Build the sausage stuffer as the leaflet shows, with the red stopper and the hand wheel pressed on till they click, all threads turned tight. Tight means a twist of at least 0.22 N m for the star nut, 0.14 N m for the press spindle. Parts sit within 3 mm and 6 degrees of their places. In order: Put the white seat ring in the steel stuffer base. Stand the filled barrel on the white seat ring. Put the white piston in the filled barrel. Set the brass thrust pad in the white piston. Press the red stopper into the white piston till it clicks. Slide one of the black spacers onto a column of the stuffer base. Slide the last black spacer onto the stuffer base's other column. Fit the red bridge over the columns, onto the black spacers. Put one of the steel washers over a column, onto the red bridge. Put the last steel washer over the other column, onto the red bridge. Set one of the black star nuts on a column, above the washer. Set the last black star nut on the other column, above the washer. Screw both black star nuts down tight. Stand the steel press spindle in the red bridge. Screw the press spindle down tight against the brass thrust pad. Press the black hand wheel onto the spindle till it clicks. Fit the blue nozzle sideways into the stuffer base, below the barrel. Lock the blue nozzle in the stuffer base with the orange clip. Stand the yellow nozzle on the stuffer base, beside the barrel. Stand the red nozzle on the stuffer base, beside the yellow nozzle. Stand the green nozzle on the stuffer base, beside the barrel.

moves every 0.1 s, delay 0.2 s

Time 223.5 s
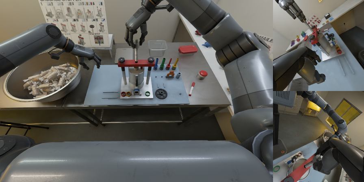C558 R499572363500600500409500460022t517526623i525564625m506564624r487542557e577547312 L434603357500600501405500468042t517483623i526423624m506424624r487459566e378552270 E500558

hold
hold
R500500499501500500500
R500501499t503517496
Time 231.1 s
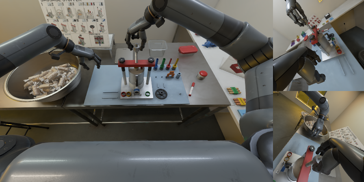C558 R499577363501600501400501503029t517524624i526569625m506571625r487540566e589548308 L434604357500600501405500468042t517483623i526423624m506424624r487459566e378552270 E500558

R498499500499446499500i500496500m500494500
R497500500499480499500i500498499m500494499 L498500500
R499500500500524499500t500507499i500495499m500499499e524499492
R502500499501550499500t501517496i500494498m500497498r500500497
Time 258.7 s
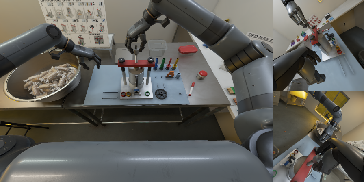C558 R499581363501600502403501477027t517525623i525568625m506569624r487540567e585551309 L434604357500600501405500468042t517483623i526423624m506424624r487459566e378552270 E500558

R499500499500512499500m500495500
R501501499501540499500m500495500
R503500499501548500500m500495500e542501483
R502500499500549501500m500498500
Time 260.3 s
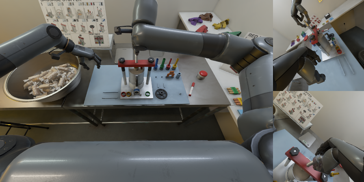C558 R499581363501600501489499599021t516525623i525564624m506564625r487541558e587548308 L434604357500600501405500468042t517483623i526423624m506424624r487459566e378552270 E500558

Rm500491497
Rt501506499i500497500m500496499r500501500
R501500500500498500500t499500500i500499500m500499500r500499501
R501501499500497500500t500499500i500501500m500501500
R501501499500497500500t500499500i500501500m500502500
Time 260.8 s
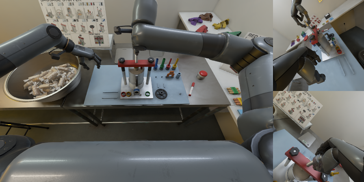C558 R499581363501600501489499599023t516525624i525564625m506564626r487542557e588548308 L434604357500600501405500468042t517483623i526423624m506424624r487459566e378552270 E500558

R500501499500486499500t500498500i500502500m500502500e508496496
R500501499499469499500t500497500i500503500m500503500
R501500499499457500500t500496500i501506500m500508499r500500504
R501499499499453501500t501498500m500506499r500499506
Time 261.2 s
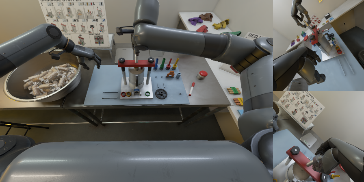C558 R499581363502600501473499596027t516523624i525567625m506566626r487541558e592547306 L434604357500600501405500468042t517483623i526423624m506424624r487459566e378552270 E500558

R501499500499452500500t501500500r500499506
R500499500499452500500t501501500r500500505
R499499500500453501500m500499500
R499499500500453501500t500501500i500499500r500500502
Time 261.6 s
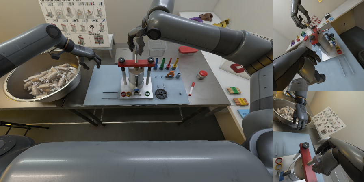C558 R499581363502600501418501557035t517520624i526572625m506573625r487540564e595547304 L434603357500600501405500468042t517483623i526423624m506424624r487459566e378552270 E500558

R500499500499452500500t500505500i499494500m500494500r500500501
R500499499499452500500t500505500
R500500499500452500500t500505500i499494500m500494500
R500500500500453499500t500504500i499494500m500494500e457494516
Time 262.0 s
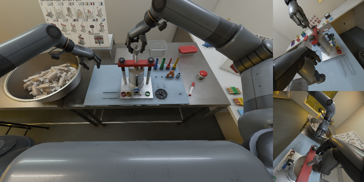C558 R499581363501600501400501491029t517523624i526569625m506569625r487540566e585550309 L434603357500600501405500468042t517482623i526423624m506424624r487459566e378552270 E500558

R499499500500465499500t500501500i500498500m500499500
Rt500508498i500496498m500497498r500500499
R500500499t500516496i500494498m500495497r500500497 L500500499
R501500499500502499500t500520494i499492497m500493496
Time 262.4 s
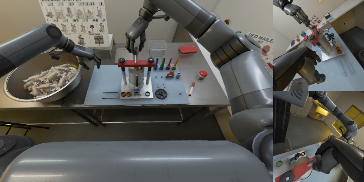C558 R499581362500600501421501439024t518524624i525565625m506565625r487540567e572548314 L434604357500600501405500468042t517483623i526423624m506424624r487459566e379552270 E500558

Rm500493497r500500497
Rt501519495i499491498m500491497r500500497
R499499499501501500500r500500497
Rr500500497
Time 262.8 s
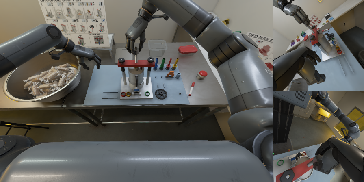C558 R499581362501600501420501440022t517526623i525564624m506565624r487540563e572548313 L434604357500600501405500468042t517483623i526423624m506424624r487459566e378552269 E500558

R500500500r500500497
hold
R500500500500504500500t504531488i499486495m500486494r500501498
R499500500500510500500t506542480i498480492m500480491
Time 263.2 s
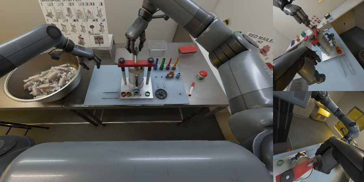C558 R499581362501600501419501441021t517526624i525564625m506564624r487540559e572548314 L434604357500600501405500468042t517483623i526423624m506424624r487459566e378552270 E500558

R499500500500515500500t506543479i498479491r500501499
R499500500500516500500t506543479i498479491m500479490r500501499
R499500500500517500500i498478491r500501499e516497495
R499500500501517500500r500501499
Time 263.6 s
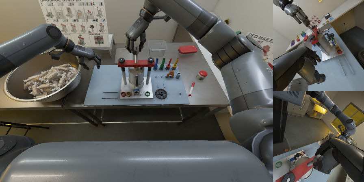C558 R499581363501600501411501454020t516527623i525563625m506564624r487541558e577550312 L434604357500600501405500468042t517482623i526423624m506424624r487459566e378552270 E500558

R499500500501516500500
R499499501500516500500
R499500501500516500500
R499500501500516500500
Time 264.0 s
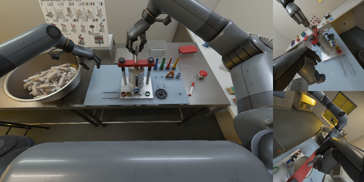C558 R499581363501600501403501477020t516527623i525563624m506564624r486543556e584549310 L434604357500600501405500468042t517483623i526423624m506424624r487459566e378552270 E500558

R499499501500516500500
R499499501501516500500
R499499501501516500500
R499499502500517500500
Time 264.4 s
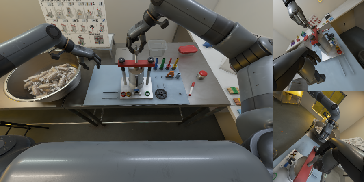C558 R499581363501600501400501501020t516527623i525563624m506564624r486543556e589548307 L434604357500600501405500468042t517483623i526423624m506424624r487459566e378552270 E500558

R499499502500517500500
R499499502501516500500
R499499502501516500500
R500499502501516500500
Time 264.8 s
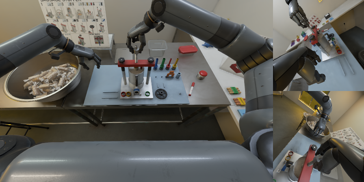C558 R499581363501600501402501522020t516527623i525563624m506564624r486543556e592548306 L434604357500600501405500468042t517483623i526423624m506424624r487459566e378552270 E500558

R500499502500517500500
R500499502500517500500
R500499502501516500500e503494499
R500499502501516500500
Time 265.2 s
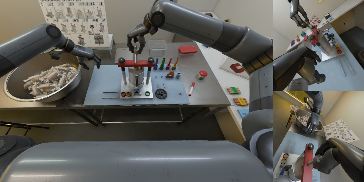C558 R499581363500600501412500548020t516527623i525563624m506564624r486543556e595547304 L434604357500600501405500468042t517483623i526423624m506424624r487459566e378552270 E500558

R500499502501517500500
R500499502500517500500
R500499502500516499500t508543479
R500499502501516499500
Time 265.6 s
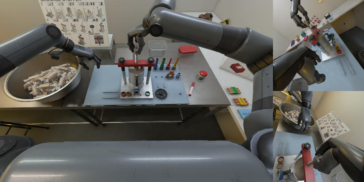C558 R499581363500600501424499565020t516527623i525563624m506564624r486543556e596545303 L434603357500600501405500468042t517483623i526423624m506424624r487459566e378552270 E500558

R501499502501516500500
R501499502501517500500
R501499502500517500500
R501499502500516500500
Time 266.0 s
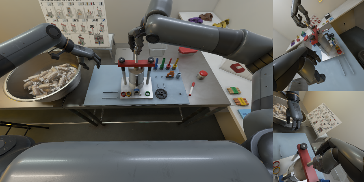C558 R499581363500600501444499583020t517527623i525563624m506564624r486543556e595545304 L434603357500600501405500468042t517483623i526423624m506424624r487459566e378552270 E500558

R501499502501516499500
R501499502501517499500
R501499502501517500500
R501499501500516500500
